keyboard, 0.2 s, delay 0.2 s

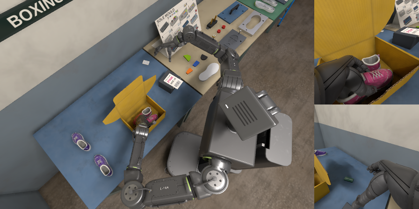R 38 829 667, -27 85 -46, -90 -5 43, 81, tips 13 -10 103, 18 89 104, 3 90 105, -11 90 102, -24 88 86. L -54 1014 326, 43 88 22, 62 -11 -77, 33, tips 13 -11 105, 18 -58 105, 3 -56 105, -10 -54 102, -23 -53 92. Base. Camera 1084, 1 92 39, 100 -1 0

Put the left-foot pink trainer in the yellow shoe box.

L> f1 s1 x15
